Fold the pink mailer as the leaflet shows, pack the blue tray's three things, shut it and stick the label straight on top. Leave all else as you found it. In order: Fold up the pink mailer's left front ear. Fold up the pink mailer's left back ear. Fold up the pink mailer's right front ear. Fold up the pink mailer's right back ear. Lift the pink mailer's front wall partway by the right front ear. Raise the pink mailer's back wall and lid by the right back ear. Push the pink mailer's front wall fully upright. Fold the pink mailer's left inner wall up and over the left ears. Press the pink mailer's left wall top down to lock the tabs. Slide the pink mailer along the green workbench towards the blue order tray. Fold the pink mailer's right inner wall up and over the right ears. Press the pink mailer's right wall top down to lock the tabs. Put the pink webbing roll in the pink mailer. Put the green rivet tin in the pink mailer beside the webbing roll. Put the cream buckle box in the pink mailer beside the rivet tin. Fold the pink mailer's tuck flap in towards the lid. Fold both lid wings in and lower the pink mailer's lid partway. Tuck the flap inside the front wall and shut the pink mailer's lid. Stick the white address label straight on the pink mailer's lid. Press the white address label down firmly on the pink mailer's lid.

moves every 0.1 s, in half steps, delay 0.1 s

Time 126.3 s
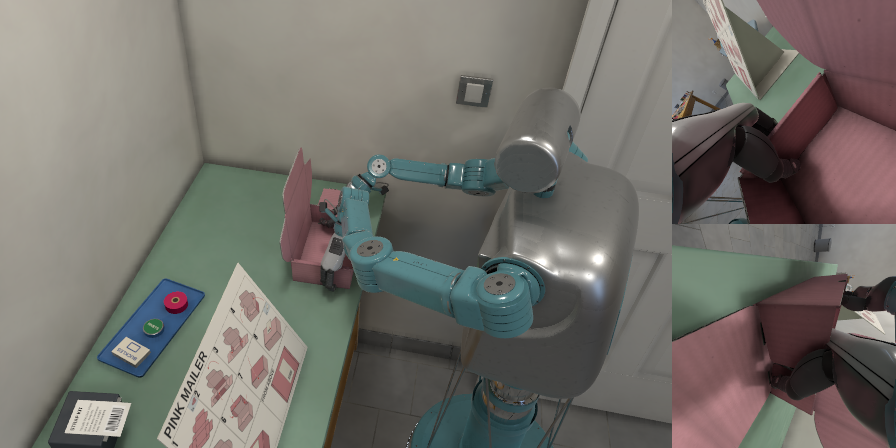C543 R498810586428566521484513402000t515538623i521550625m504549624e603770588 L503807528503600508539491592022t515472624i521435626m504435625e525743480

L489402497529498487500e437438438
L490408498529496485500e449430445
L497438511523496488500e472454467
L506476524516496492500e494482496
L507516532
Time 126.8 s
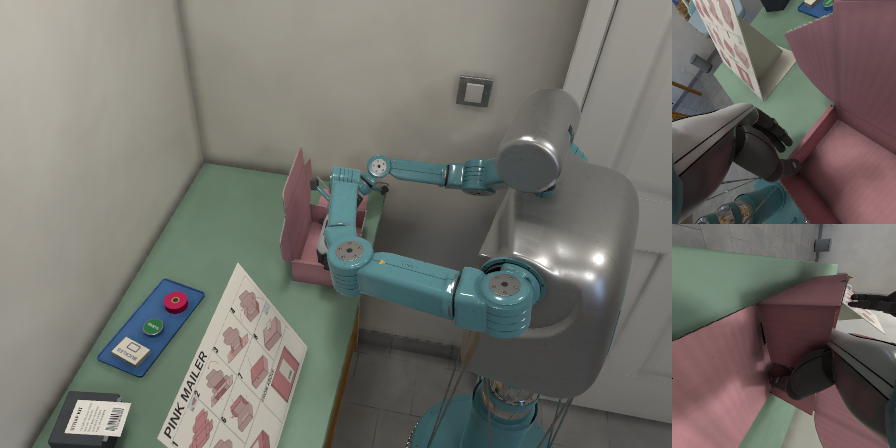C543 R498810586428566521483513402000t515538623i521550625m504549624e603770588 L503787530512594532534466588022t515472624i521435626m504435625e512730467

L504540529
L502542517
L501530506
L501528502
L501534502m499494503
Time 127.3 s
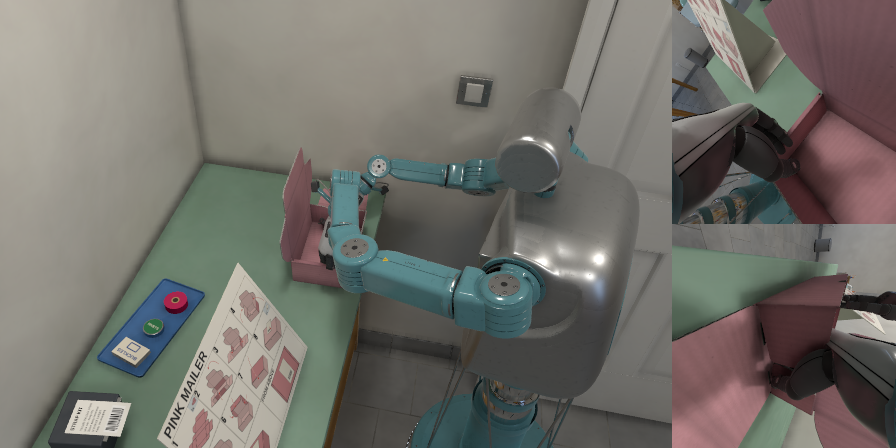C543 R498810586428566521484513402000t515538623i521550625m504549624e603770588 L503793534512594533533465588018t515472624i521438625m505441622e515733471

L502532504m499491504
Rt500538478m501494497 Li501494500m499489506
Li501492501m499487507
Li501491501m499485507
Li501491502m499484508
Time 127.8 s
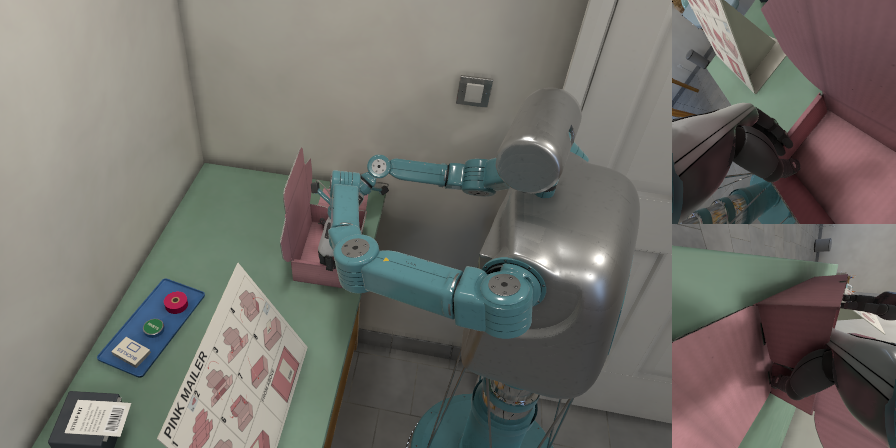C543 R498810586428566521483513402000t515538623i521550625m505549624e603770588 L503793534512594532534466588016t515472624i521439624m504442621e515733471

Li501490502m499482508
Li501490503m499481509
L502530504i501489503m499479509
Lm499478508
L501532502504498498500i501490502m499478508
